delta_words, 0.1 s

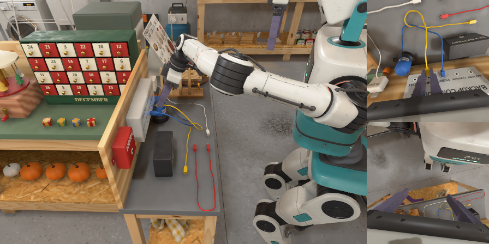R 333 328 903, 0 100 0, -40 0 -92, 128. L -102 530 796, -42 91 2, -4 0 -100, 12. Base. Camera 696, -1 62 78, 100 2 0

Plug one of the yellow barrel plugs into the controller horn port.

R right 0 L left 1 down 1 away 1 tipaway 0 close 12 B500500500
